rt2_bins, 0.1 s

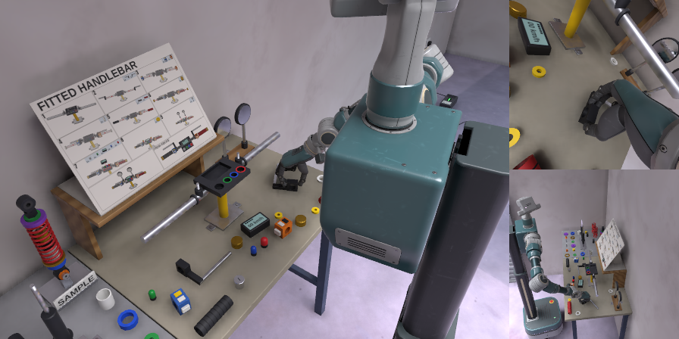R 377 -406 31, 0 0 -100, 95 31 0, 35, tips 15 21 124, 24 71 125, 6 70 125, -10 40 66, -22 39 60. Base. Camera -35 569 924, 39 -68 -62, -88 -47 -3

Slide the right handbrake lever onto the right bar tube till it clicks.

0 128 128 128 128 128 128 206 129 135 126 128 125 127 128 125 127 128 128 127 128 128 127 128 128 128
